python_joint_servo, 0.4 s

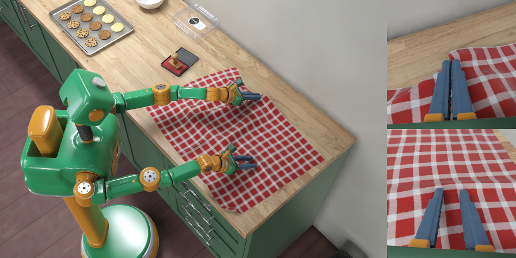R joints 85 -14 -80 16 -109 29 7, 639 64 925, 76 38 -52, 45 -90 0, 24. L joints 81 29 -63 37 -151 46 45, 657 362 957, 79 38 -48, 43 -90 0, 2. Torso joints 715. Camera 519 -808 2439, -6 55 -83, 100 8 -2
right.servo_j([1.476, -0.251, -1.397, 0.278, -1.894, 0.512, 0.129])
right.gripper.move(0.024)
left.servo_j([1.416, 0.506, -1.106, 0.651, -2.642, 0.805, 0.779])
left.gripper.move(0.002)
torso.move(0.715)

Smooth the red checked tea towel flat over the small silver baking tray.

right.servo_j([1.474, -0.289, -1.394, 0.193, -1.821, 0.485, 0.036])
left.servo_j([1.407, 0.501, -1.103, 0.643, -2.620, 0.817, 0.763])
left.gripper.move(0.016)
torso.move(0.714)
